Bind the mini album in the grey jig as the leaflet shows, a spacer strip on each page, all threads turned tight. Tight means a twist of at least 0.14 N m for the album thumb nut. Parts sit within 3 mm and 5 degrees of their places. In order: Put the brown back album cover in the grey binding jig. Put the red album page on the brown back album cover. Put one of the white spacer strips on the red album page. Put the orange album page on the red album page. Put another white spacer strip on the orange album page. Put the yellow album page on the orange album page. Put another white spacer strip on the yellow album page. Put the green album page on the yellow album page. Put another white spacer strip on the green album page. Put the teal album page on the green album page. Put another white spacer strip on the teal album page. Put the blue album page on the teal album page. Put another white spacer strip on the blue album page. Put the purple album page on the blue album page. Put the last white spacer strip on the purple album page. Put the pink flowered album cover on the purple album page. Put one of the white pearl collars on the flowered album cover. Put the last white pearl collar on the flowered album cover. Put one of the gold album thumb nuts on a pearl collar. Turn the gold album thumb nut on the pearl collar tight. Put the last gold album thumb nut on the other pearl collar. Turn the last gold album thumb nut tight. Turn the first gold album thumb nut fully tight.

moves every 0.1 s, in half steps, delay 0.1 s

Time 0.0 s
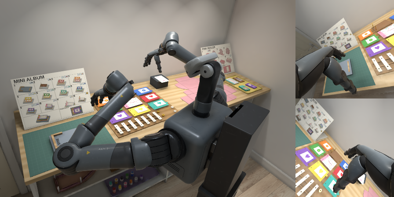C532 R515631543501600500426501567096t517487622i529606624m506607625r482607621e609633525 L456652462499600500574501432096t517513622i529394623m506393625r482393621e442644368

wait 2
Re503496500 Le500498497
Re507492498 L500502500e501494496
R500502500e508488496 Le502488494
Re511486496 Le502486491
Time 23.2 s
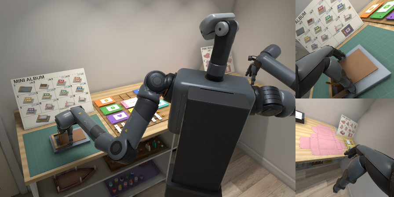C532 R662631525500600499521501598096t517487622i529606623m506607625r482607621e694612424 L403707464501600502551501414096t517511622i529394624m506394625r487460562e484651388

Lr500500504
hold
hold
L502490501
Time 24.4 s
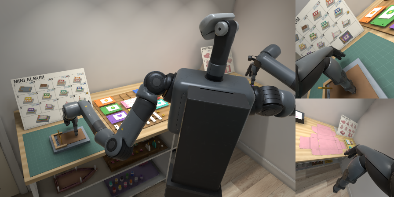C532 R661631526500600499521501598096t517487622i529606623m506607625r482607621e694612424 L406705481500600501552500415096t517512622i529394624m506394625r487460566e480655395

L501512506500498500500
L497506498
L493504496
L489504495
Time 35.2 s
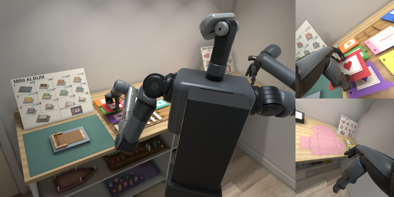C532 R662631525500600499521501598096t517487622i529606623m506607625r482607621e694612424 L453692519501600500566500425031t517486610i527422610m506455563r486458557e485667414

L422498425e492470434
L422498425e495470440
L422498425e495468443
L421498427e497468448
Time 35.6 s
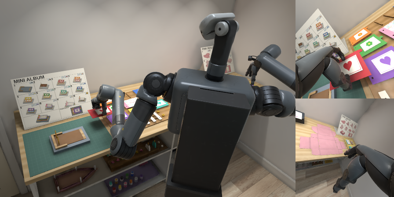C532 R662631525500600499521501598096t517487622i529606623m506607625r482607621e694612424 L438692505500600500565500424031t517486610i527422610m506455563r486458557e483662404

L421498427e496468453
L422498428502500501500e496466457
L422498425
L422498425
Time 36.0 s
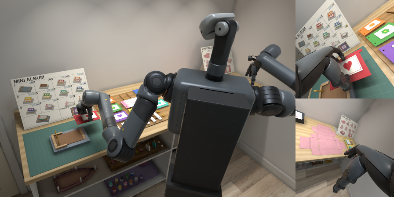C532 R662631525500600499521501598096t517487622i529606623m506607625r482607621e694612424 L421692488500600500565500424031t517486610i527422610m506455563r486458557e482655394

L421498427
L426498433
L439498443e496492495
L453498454e501508506
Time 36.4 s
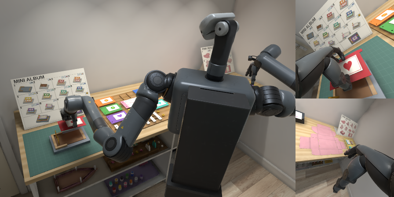C532 R661631525500600499521501598096t517487622i529606623m506607625r482607621e694612424 L404692473500600500565500424031t517486610i527422610m506455563r486458557e480647388

L469500471e500504504
L483500482e497498501
L493500493
hold
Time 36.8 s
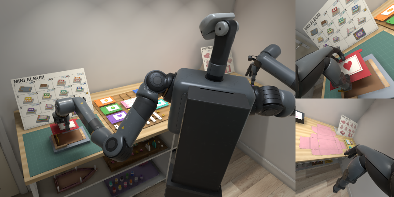C532 R662631525500600499521501598096t517487622i529606623m506607625r482607621e694612424 L398692467500600500565500424031t517486610i527422610m506455563r486458557e480648388

hold
hold
L508502495501502498500
L515506491503502495500
L521510485501502494500
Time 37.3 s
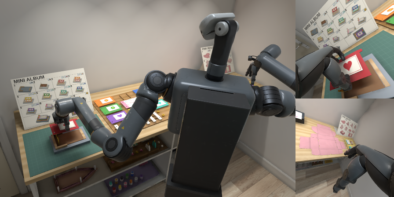C532 R661631526500600499521501598096t517487622i529606623m506607625r482607621e694612424 L399693467500600500565500424031t517486610i527422610m506455563r486458557e480648388

L522512483501502494500e525512494
L516510489e525522506
L508508495e518520509
L501506498e507510507
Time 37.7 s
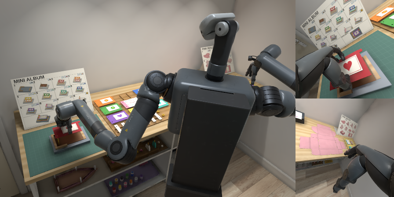C532 R662631525500600499521501598096t517487622i529606623m506607625r482607621e694612424 L403695464504600502564499423031t517486610i527422610m506455563r486458557e485650387

L497506498
hold
L501502498
hold
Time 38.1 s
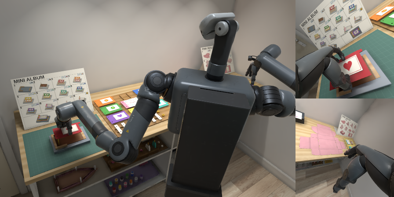C532 R661631525500600499521501598096t517487622i529606623m506607625r482607621e694612424 L403696463504600502564499423031t517486610i527422610m506455563r486458557e486651388

L502502501
L501502503
L499502502
L498504499
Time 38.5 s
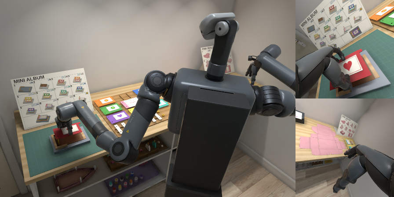C532 R662631525500600499521501598096t517487622i529606623m506607625r482607621e694612424 L403697463504600502564499423031t517486610i527422610m506455563r486458557e486651388

L500506500
L500506500
L500502500
hold
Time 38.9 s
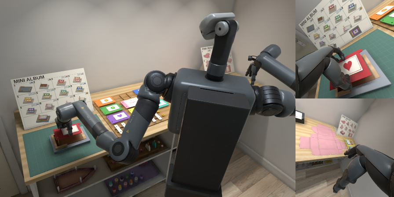C532 R662631525500600499521501598096t517487622i529606623m506607625r482607621e694612424 L403698463504600502564499423031t517486610i527422610m506455563r486458557e486652388

hold
L500510500
L500520500
L500532500
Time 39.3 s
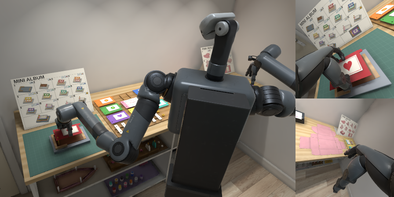C532 R662631525500600499521501598096t517487622i529606623m506607625r482607621e694612424 L403699463504600502564499423031t517486610i527422610m506455563r486458557e486652388

L498538499
L498538499
L501532498
L501522498
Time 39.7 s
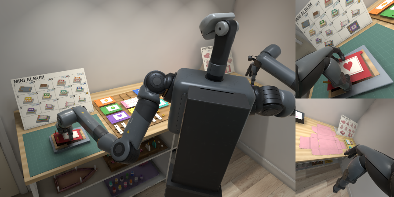C532 R662631525500600499521501598096t517487622i529606623m506607625r482607621e694612424 L403708463504600502564498423031t517486610i527422610m506455563r486458557e487654390

L500514500t501495499i500505499
Lt500498500i500502500
Lt500501501i500500501
Lt500502502i500498502
Lt500502502i500498503
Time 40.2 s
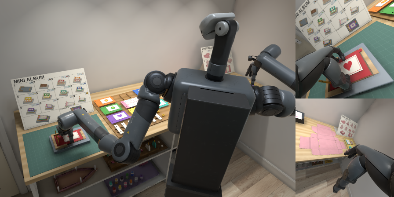C532 R662631525500600499521501598096t517487622i529606623m506607625r482607621e694612424 L403709464504600502564499423032t517487610i527422611m506455563r486458557e487655391

Lt500501502
hold
Li500499501
Lt500501501
Lt500502501i500498500
hold
Lt500502501
L502494501
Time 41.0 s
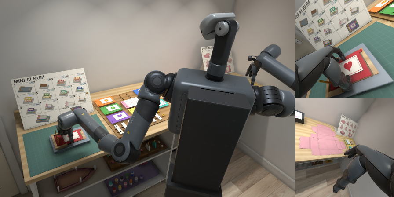C532 R662631525500600499521501598096t517487622i529606623m506607625r482607621e694612424 L403709464504600502564499423034t517487612i527419613m506455563r486458557e487655391

L508484503t500499496i500503496m500501512r500502510
L518476509500506500500t500492495i499509496
L532474517500514500500t500489495i499512497
L545476523500524500500t500490498i499511499
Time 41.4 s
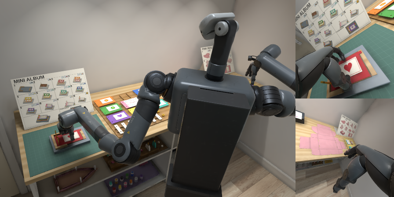C532 R661631525500600499521501598096t517487622i529606623m506607625r482607621e694612424 L405706464504600502563498422029t517485610i527423610m506457572r487460564e488654390

L553482528500532500500t500497499i500505500
L558490532499538502500t500499500i500503500
L558494532499538502500
L560494533500538500500t500498500
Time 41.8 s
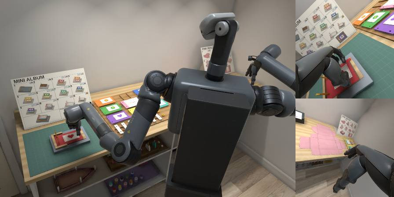C532 R662631525500600499521501598096t517487622i529606623m506607625r482607621e694612424 L416702470503600500544499410017t517477608i526433609m506456575r487460567e488651386

L558494532500538500500t500497500
L558498532500538500500t500498499i500503499m500500499r500500499
L559500530500536500500t500499500i500501500m500500499r500501500
L559502530500536500500t500499500i500501500r500501500
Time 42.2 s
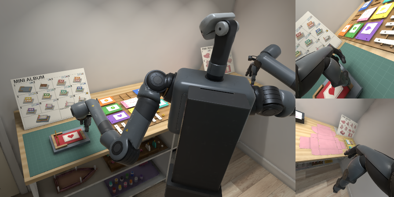C532 R662631525500600499521501598096t517487622i529606623m506607625r482607621e694612424 L429701477502600499517499401013t517475607i526434609m506456575r487460567e486649385

L560504533500538500500i500499500m500500501r500500501
L558506532500538500500t500499500i500499500m500500501
L558508532501536498500
L559508530501536498500
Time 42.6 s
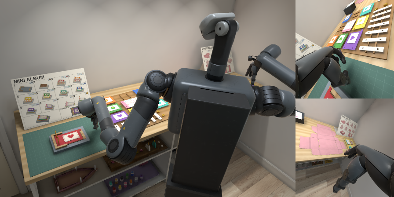C532 R662631525500600499521501598096t517487622i529606623m506607625r482607621e694612424 L442701484501600499488499401012t518474608i526435609m506456575r487460567e483648386

L558508532502538501500
L558510532500538500500
L556510530500536500500
L550508526500536500500
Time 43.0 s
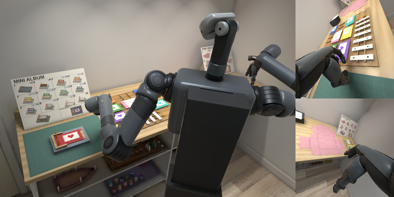C532 R662631525500600499521501598096t517487622i529606623m506607625r482607621e694612424 L455703491501600499461499408012t518473607i526434609m506456575r487460567e478648389

L543506522500538500500
L532504517503538499500
L521504511503534499500e481504523
L510502506500520500500
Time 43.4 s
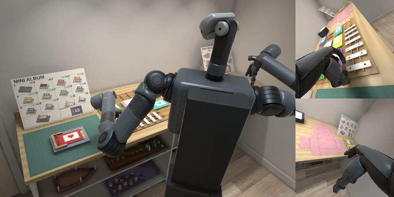C532 R662631525500600499521501598096t517487622i529606623m506607625r482607621e694612424 L464705496500600500437500423012t518473607i526434609m506456575r487460567e472648395

hold
hold
hold
L500508500500502500500
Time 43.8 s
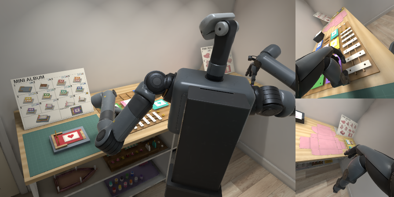C532 R662631525500600499521501598096t517487622i529606623m506607625r482607621e694612424 L465705497500600500430500429012t518473607i526434609m506456575r487460567e471648397

L498518499
L497526501
L497528501501502498500
L497522501
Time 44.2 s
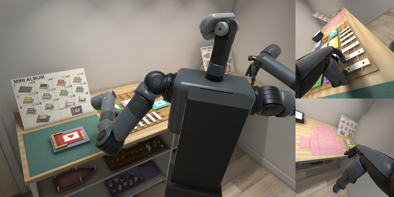C532 R662631525500600499521501598096t517487622i529606623m506607625r482607621e694612424 L465708497500600500429500430012t518473607i526434609m506456575r487460567e471649398

L500514500
hold
hold
Lt500497500i500502500
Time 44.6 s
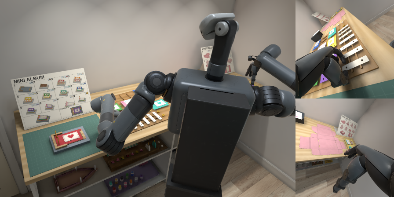C532 R662631525500600499521501598096t517487622i529606623m506607625r482607621e694612424 L465712497500600500428500430012t518473607i526434609m506456575r487460567e471650399

Lt500495500i500505500
hold
Li500505500
Li500505500
Lt500502499i500501499m500500499r500500499
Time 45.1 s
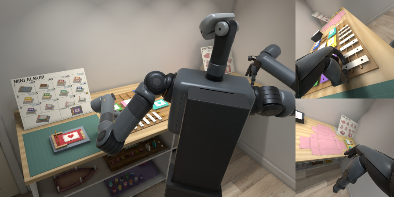C532 R662631525500600499521501598096t517487622i529606623m506607625r482607621e694612424 L465712497500600500428500430006t518469608i525439609m506456575r487460567e471650399

Lt500499498i500502498m500500498r500500498
Lt501495497i500504497m500500497r500500497
Lm500500497r500500497
Lt501494498i500505498m500500497r500500497
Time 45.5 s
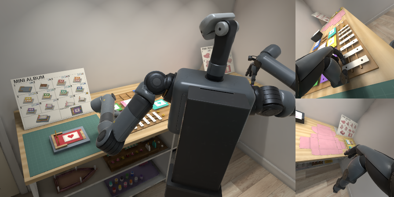C532 R662631525500600499521501598096t517487622i529606623m506607625r482607621e694612424 L465712497500600500428500430006t517471607i525440608m506456573r487460565e471650399

Li500506498m500500497r500500497
Lm500500497r500500497
Lt501493498m500500497r500500497
L498498499
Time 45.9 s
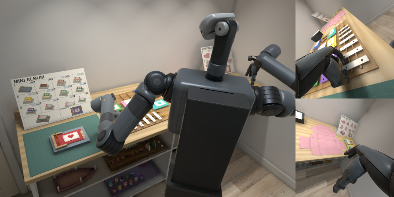C532 R662631525500600499521501598096t517487622i529606623m506607625r482607621e694612424 L465712497500600500428500430006t517470607i525440609m506456569r487460561e471650399

L497490498m500500497r500499497
L493476496
L481462493
L466450486m500500497r500499499
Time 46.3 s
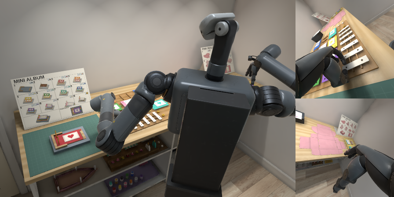C532 R662631526500600499521501598096t517487622i529606623m506607625r482607621e694612424 L464708496500600500428500430006t517470608i525440609m506456566r487459558e470648397

L450438478
L433432472500502500500
L419446468
L410464463
